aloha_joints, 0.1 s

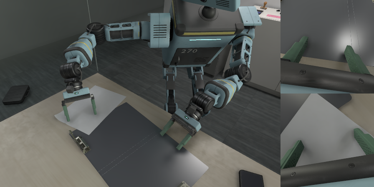R joints -39 89 64 81 -71 54 -35, 504 -637 16, 49 16 -86, 30 -95 0, 110. L joints 97 -17 -62 47 -136 35 2, 665 -254 16, 51 -70 -50, -81 -59 0, 80. Torso joints 266. Camera 1151 -412 645, -78 5 -62, 6 100 0
[1.697, -0.290, -1.089, 0.829, -2.370, 0.610, 0.037, 0.73, -0.673, 1.552, 1.124, 1.407, -1.240, 0.939, -0.617, 1.00, 0.266]

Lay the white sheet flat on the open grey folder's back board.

[1.697, -0.292, -1.090, 0.818, -2.362, 0.614, 0.032, 0.73, -0.640, 1.562, 1.140, 1.412, -1.268, 0.989, -0.587, 0.91, 0.266]
